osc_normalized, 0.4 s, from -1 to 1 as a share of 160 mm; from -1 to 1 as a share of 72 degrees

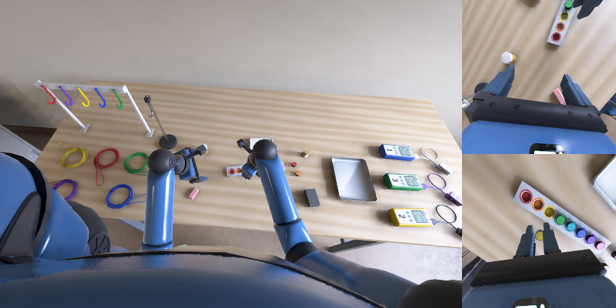R 464 14 58, 10 18 -98, 87 -50 0, 20. L 427 199 121, 45 -24 -86, -83 -47 -30, 94. Camera 97 13 803, 51 10 -85, 19 -98 0

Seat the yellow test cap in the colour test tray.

[0.229, 0.103, -0.103, 0.000, 0.000, 0.000, 1.00, 0.000, 0.000, 0.000, 0.000, 0.000, 0.000, -1.00]
